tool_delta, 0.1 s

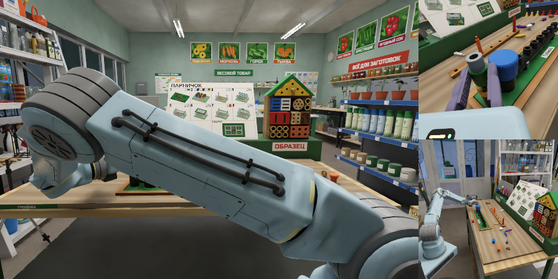R -226 174 636, 68 -3 73, 73 -1 -68, 26. Base. Camera 288, 0 18 98, 100 0 0

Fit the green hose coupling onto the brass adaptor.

R493500500500500499490 B500500500
